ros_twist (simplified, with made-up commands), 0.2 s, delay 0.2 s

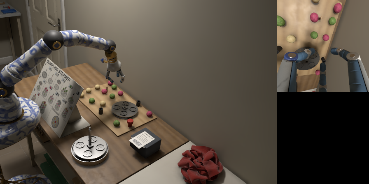R 700 -73 1030, 30 3 -95, 92 -27 28, 50, tips 0 -33 147, 29 16 147, -29 16 147. Base. Camera -181 -1222 1861, 58 62 -53, 77 -64 9

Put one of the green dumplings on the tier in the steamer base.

twist: {linear: {x: 0.108, y: 0.186, z: -0.077}, angular: {x: 0.00, y: 0.05, z: -0.07}}
gripper: {position: 0.050}
thumb: {thumb_x: 0.000, thumb_y: 0.000, thumb_z: 0.000}
index: {index_x: 0.000, index_y: 0.000, index_z: 0.000}
middle: {middle_x: 0.000, middle_y: 0.000, middle_z: 0.000}
cmd_vel: {linear: {x: 0.000, y: 0.000}, angular: {z: 0.00}}
